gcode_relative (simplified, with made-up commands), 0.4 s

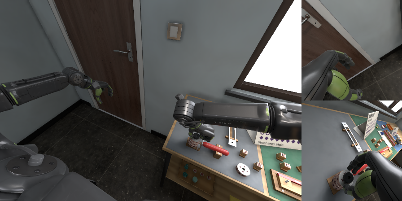R 453 -21 80, 0 0 -100, 55 -83 0, 34, tips 15 22 124, 24 71 126, 6 71 126, -10 40 66, -21 39 59. L 450 509 105, 0 -1 -100, -100 1 0, 60, tips 15 -9 125, 24 -84 125, 6 -84 126, -10 -40 66, -22 -39 59. Base. Camera 97 41 562, 66 33 -67, 44 -90 0

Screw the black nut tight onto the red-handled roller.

T1 G91 G1 X1.8 Y0.9 Z-0.9 A-0.1 B-0.5 C44.6 S34.5
T2 G91 G1 X0.0 Y0.0 Z0.0 A0.0 B0.0 C0.0 S60.3
